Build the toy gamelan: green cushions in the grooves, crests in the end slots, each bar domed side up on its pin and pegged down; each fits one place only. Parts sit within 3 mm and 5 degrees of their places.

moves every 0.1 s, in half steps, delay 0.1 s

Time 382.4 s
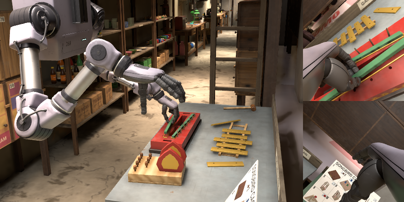C517 R506578482534593490592465486096t515488623i526605624m505606625r484606622l460602603e407596498 L521664684507600501403507525009t515466624i521442625m505442626r488457555l472460551e420587705

L498506500499504472500
L496506503497502472500
L494508503495500474500
L494510499495500483500
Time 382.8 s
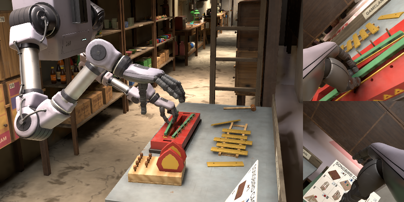C517 R506578482534593490592465486096t515488623i526605624m505606625r484606622l460602603e407596498 L521665685526597499407526526009t515466624i521442625m505442626r488457555l472460551e415589702

L495510497
L498506498
L498504500
L496504503
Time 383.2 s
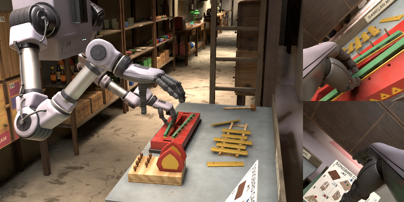C517 R506578482534593490592464486096t515488623i526605624m505606625r484606622l460602603e407596498 L520666684529596498408529526009t515466624i521442625m505442626r488457555l472460551e414589701

L499500504500500502500
L503498504504500509500
L504500499506500519500
L508502499507500527500
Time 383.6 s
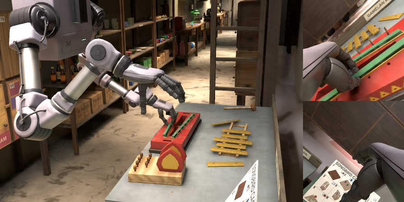C517 R505578482534593490592465486096t515488623i526605624m505606625r484606622l460602603e407596498 L520667685525597499407524526009t515466624i521442625m505442626r488457555l472460551e414589701

L509502496507500529500
L508500497506502519500
L504500499
L500500500500500502500
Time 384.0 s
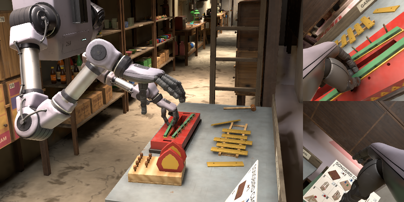C517 R506578482534593490592464486096t515488623i526605624m505606625r484606622l460602603e407596499 L521667684509600502404508527009t515466624i521442625m505442626r488457555l472460551e419590702

Lt502484494m500509495l500499500
L500500500
hold
Lt502486496i499507498m500508497
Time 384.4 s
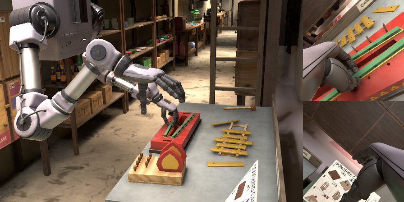C517 R506578482534593490592465486096t515488623i526605624m505606625r484606622l460602603e407596499 L521667684509600502404508527009t515466624i521442625m505442625r488457555l472460551e420590702

Lt501494499i500503499m500503499
L500502500t500501500i500499500m500499500
hold
Lt500501500i500499500
Li500499500m500499500
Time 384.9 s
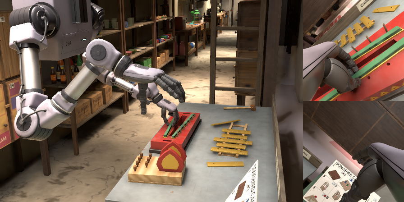C517 R506578482534593490592465486096t515488623i526605624m505606625r484606622l460602603e407596499 L521668684509600502404508527012t515468624i522440625m505441626r488457555l472460551e420590702

Lt500502500i500498500m500498500
Lt500503500i500497500m500496500
hold
L500496500t500501500r500502504l500502504
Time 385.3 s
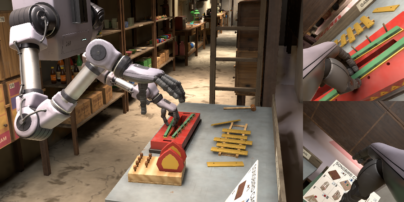C517 R506578482534593490592465486096t515488623i526605624m505606625r484606622l460602603e407596499 L521668684509600502404508527018t515471624i522438625m505437626r488457555l472460551e420590702

L502478498500498500500t500503500i500496500m500496500r500503506l501503505
L505460495500492502500t500507500i501492500m500493500r500502508l501502506
L510454488500480502500t500508500i501491500m500491500l500501505
L516458479498468502500r500500505
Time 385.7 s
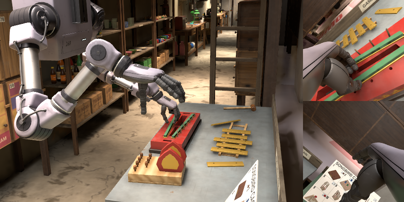C517 R506578482534593490592464485096t515488623i526605624m505606625r484606622l460602603e407596498 L522661683508600503402507520031t515476624i522430625m505431626r489460563l473462557e419588704

L520466474498464502500l500500502
L524470473500462502500l500500501
L524474473500460502500
L521478472498460500500
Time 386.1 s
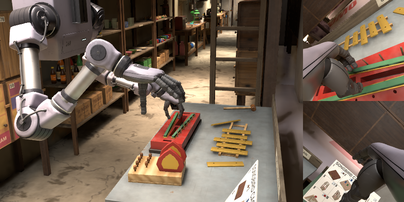C517 R506578482534593490592464485096t515488623i526605624m505606625r484606622l460602603e407596499 L526654678506600504400506493036t515479624i523428625m505427626r489460566l473462559e421595694

L522482474498460500500
L522482476500460502500
L522484474500462502500
L520486474500464502500
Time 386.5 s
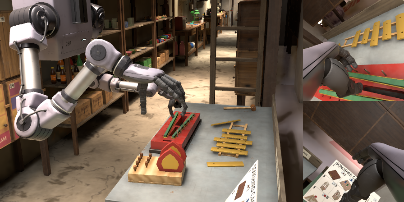C517 R506578482534593490592464486096t515488623i526605624m505606625r484606622l460602603e407596499 L531651673504600504407505465036t515479624i523428625m505427626r489460566l473462559e426603680

L518488478498468502500
L515490483498474502500
L508494490500484500500
hold
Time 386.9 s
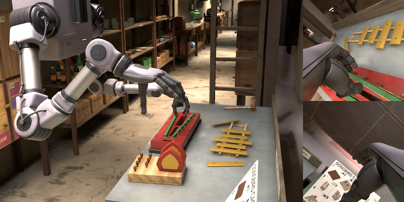C517 R506578482534593490592464486096t515488623i526605624m505606625r484606622l460602603e407596499 L534648669502600504415504448036t515479624i523428625m505427626r489460566l473462559e431606670

hold
hold
hold
B500493500
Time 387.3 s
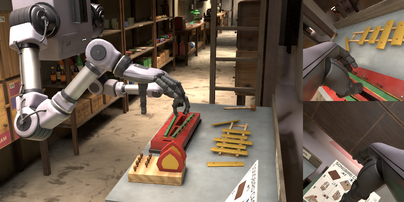C517 R506578482534593490592465486096t515488623i526605624m505606625r484606622l460602603e407596499 L534649669502600504415504447036t515479624i523428625m505427626r489460566l473462559e431606669

B498482500
B497468500
B496457500
B495448500
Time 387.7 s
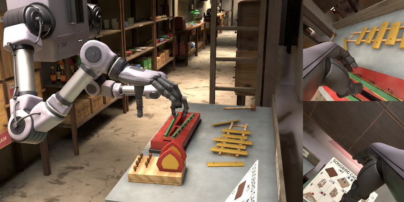C517 R501578472534593490592465485096t515488623i526605624m505606625r484606622l460602603e403596488 L529649658502600504415504448036t515479624i523428625m505427626r489460566l473462559e426606659

B494440500
B493436500
B493432501
B493433501
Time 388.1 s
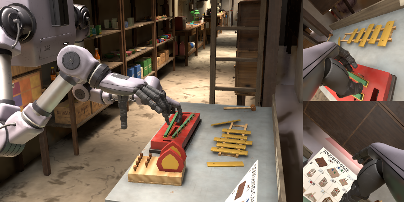C517 R492578451534593490592464486096t515488623i526605624m505606625r484606622l460602603e395596470 L520648637502600504415504448036t515479624i523428625m505427626r489460566l473462559e419606641

B494437500
B494443500
B495450500
B496460500
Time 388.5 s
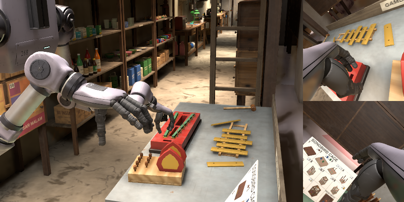C517 R481578424534593490592465486096t515488623i526605624m505606625r484606622l460602603e383596440 L509649611502600504415504447036t515479624i523428625m505427626r489460566l473462559e406606611

B497472500
B498484500
hold
hold
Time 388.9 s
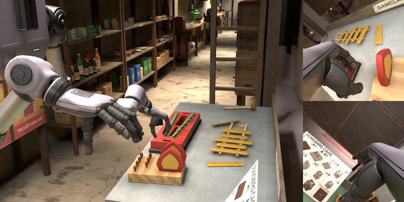C517 R478578417534593490592465486096t515488623i526605624m505606625r484606622l460602603e379596433 L505649603502600504415504447036t515479624i523428625m505427626r489460566l473462559e403606604

hold
hold
hold
hold
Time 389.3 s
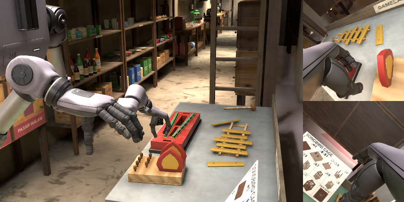C517 R478578417534593490592465486096t515488623i526605624m505606625r484606622l460602603e380596433 L506649604502600504415504447036t515479624i523428625m505427626r489460566l473462559e403606604

L505496493500490500500
L512492486498478500500
L518490478498470500500
L520490478498466502500
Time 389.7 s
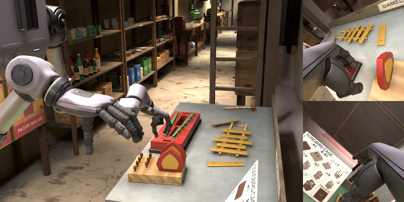C517 R478578417534593490592464486096t515488623i526605624m505606625r484606622l460602603e380596433 L508647601502600503423503437036t515479624i523428625m505427626r489460566l473462559e407608598

L520490478498464502500
L520490476498462500500
L520492476498462500500
L520492476498462500500
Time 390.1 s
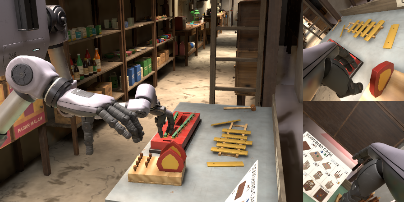C517 R478578417534593490592464486096t515488623i526605624m505606625r484606622l460602603e380596433 L512645596501600502443502418036t515479624i523428625m505427626r489460566l473462559e417608587

L522492478500462500500
L520494476500462500500
L518498476498464500500
L516502479498468500500
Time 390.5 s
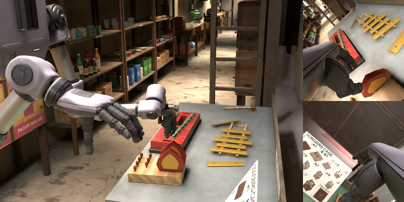C517 R478578417534593490592464486096t515488623i526605624m505606625r484606622l460602603e380596433 L516644591500600501467501406036t515479624i523428625m505427626r489460566l473462559e427605578

L514506487498474500500
L511508492500482500500
L505508495500492500500
hold
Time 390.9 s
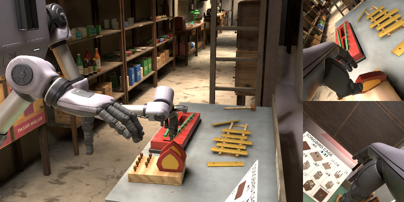C517 R478578417534593490592464486096t515488623i526605624m505606625r484606622l460602603e380596433 L518646589500600500480500402036t515479624i523428625m505427626r489460566l473462559e432603575

hold
hold
L500510502
L501520504
L501528504500500502500
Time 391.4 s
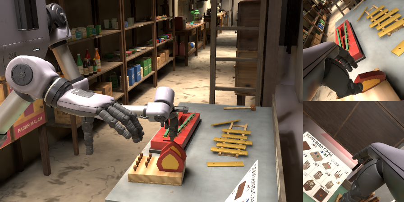C517 R478578417534593490592465486096t515488623i526605624m505606625r484606622l460602603e380596433 L518647589500600500480500402036t515479624i523428625m505427626r489460566l473462559e432604576

L500532502
L500532500
L498532500
L498526500
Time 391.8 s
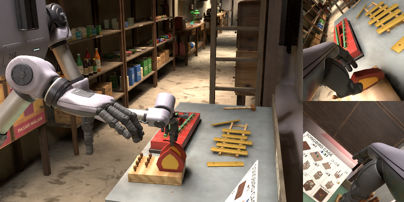C517 R478578417534593490592465486096t515488623i526605624m505606625r484606622l460602603e380596433 L518654590499600500480500402036t515479624i523428625m505427626r489460566l473462559e432603576

L500518500
L502510500
hold
L500500500
